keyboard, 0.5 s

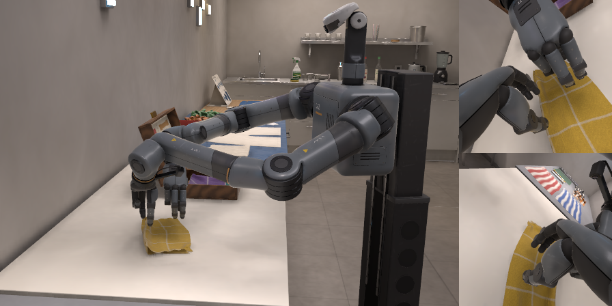R -141 497 1488, 0 100 -1, 4 -1 -100, 47, tips 17 15 123, 26 79 125, 6 79 125, -13 40 67. L -222 496 1423, 1 100 1, 29 1 -96, 48, tips 16 -15 124, 26 -79 125, 6 -79 125, -13 -40 66. Base. Camera 1415, 0 21 98, 100 -1 0

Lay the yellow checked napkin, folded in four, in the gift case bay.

R> d2 f38 s24 q7 x1 L> a4 f40 w22 e7 x1
